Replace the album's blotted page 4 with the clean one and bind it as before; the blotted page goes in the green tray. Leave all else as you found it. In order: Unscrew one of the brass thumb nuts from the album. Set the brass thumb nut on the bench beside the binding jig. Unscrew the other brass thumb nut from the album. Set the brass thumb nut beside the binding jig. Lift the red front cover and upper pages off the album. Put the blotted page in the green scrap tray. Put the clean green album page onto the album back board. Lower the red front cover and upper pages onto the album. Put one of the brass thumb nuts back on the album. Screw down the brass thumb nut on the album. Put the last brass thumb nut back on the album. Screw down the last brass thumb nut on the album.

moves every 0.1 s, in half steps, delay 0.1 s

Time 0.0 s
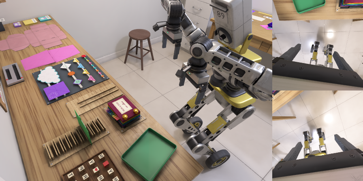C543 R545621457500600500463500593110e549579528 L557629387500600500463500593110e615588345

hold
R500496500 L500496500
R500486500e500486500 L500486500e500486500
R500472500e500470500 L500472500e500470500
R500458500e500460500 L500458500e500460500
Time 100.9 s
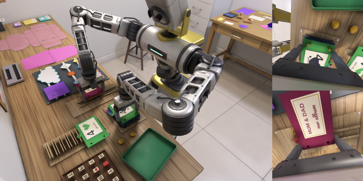C543 R445665420500600500581500559100e427583485 L491663387500600500420500440099e530593328

L500466500
L500460500
L501458498500502500500
L502462494500506500500
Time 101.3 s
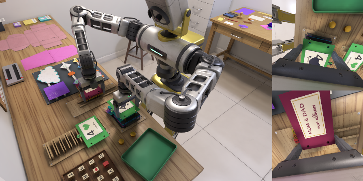C543 R445665420500600500581500559100e427583485 L491655387500600500420500440099e531589328

L508470483500512500500
L515484461500528500500
L523496437500546500500
L529504422500558500500
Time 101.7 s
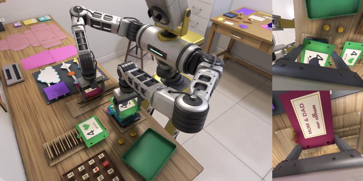C543 R444665420500600500581500559100e427583485 L493649380500600500411500453099e536586325

L533506414500564500500e590508465
L535506411498568499500
L535506411498568499500
L534508410498568499500
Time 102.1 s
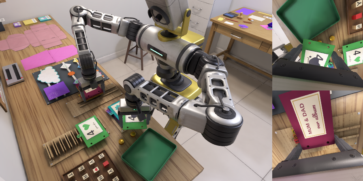C543 R445665420500600500581500559100e427583485 L501650362500600500400500500099e555589318

L534508410500568500500
L533508414500566500500
L529508422500560500500
L522516441498546499500
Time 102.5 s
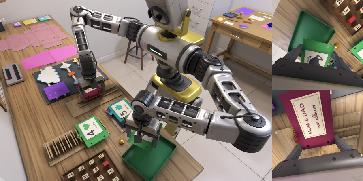C543 R445665420500600500581500559100e427583485 L507652345500600501409500542099e573592315

L515528461498532499500
L509534479498518499500
L503530490
L501518498
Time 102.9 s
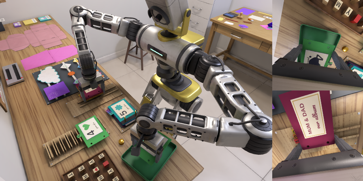C543 R445665420500600500581500559100e427583485 L511657336501600500423500563099e579595316

L500506500e500496500
Le500494500
hold
hold
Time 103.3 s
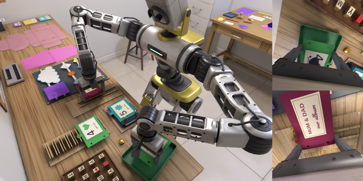C543 R445665420500600500581500559100e427583485 L511660335500600500423500564099e579595316

L500514500502502501500
L500528500
L500536500
L500538500
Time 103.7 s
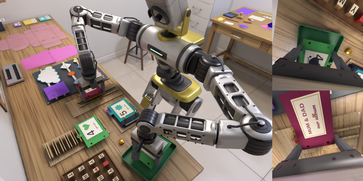C543 R445665420500600500581500559100e427583485 L511664335500600501423500564099e579597316

L500534500
L500524500
L500512500
L500504500499500502510
